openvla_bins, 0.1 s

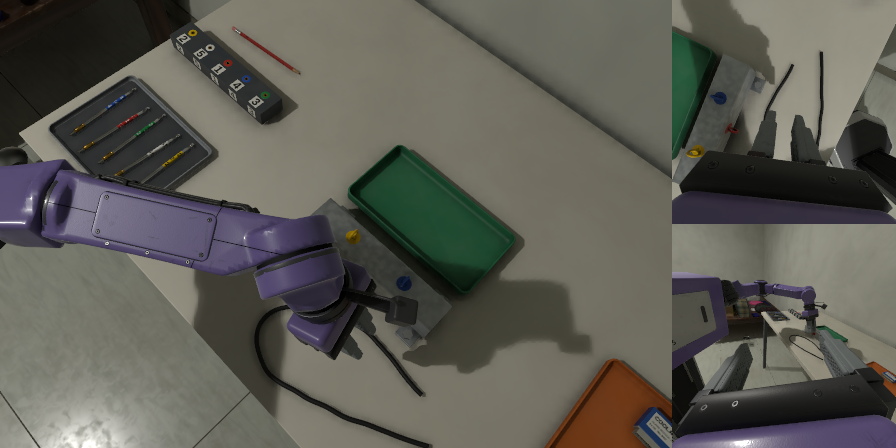R 23 539 193, -34 -82 46, 90 -42 -8, 94. L 26 140 611, 30 53 79, -50 80 -34, 24. Camera 1516, 4 -43 -90

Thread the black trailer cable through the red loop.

128 128 128 128 128 128 255 128 129 130 129 127 129 65
